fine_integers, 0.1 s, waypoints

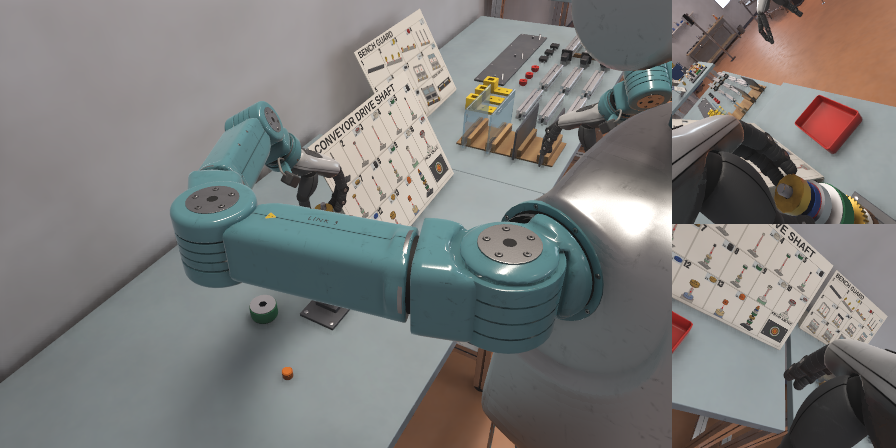R 404 -338 213, 0 0 -100, 100 0 0, 96, tips 15 -12 123, 21 106 124, 4 106 125. L 531 163 242, 0 1 -100, -14 99 1, 39, tips 15 -19 124, 24 -74 125, 7 -74 125. Base. Camera -194 554 844, 69 -39 -61, -54 -84 -6
40381,-33811,21267,-22210,-22211,16,9600,1503,-1201,12308,2119,10563,12425,406,10632,12533,53057,16305,24150,-2140,31333,192,3940,1510,-1924,12419,2404,-7359,12539,664,-7370,12515,0,0,0

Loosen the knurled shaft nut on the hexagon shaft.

40392,-33832,21260,-22211,-22213,10,9600,1500,-1198,12309,2123,10560,12426,403,10630,12534,53101,16225,24248,4282,31087,185,2954,1506,-2474,12418,2403,-6920,12538,664,-6933,12516,21,-21,-7
